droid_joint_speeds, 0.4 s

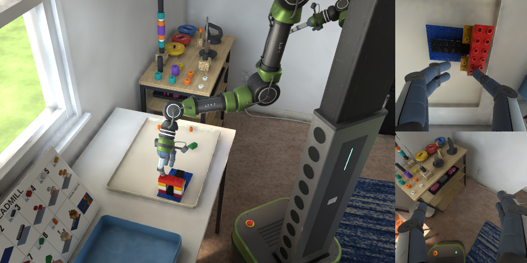R joints 25 -10 127 55 -92 62, 512 -272 362, 72 1 -69, 1 -100 0, 126, tips 0 -75 146, 12 74 147, -12 74 147. L joints 76 -2 87 -37 -67 -111, 121 627 107, 0 1 -100, -71 70 1, 41, tips 0 30 146, 12 -27 147, -12 -28 146. Torso joints 828. Base. Camera -880 1024 1166, 69 -36 -63, -44 -90 4

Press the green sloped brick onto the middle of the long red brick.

[0.00, 0.00, 0.00, 0.00, 0.00, 0.00, 0.00, 0.000, 0.000, 0.000, 0.000, 0.000, 0.000, 0.000, 0.000, 0.000, 0.00, 0.00, 0.01, 0.00, -0.01, -0.01, 0.69, 0.000, -0.006, -0.003, 0.000, 0.000, 0.000, 0.000, 0.000, 0.000, 0.001, 0.000, 0.000, 0.000]
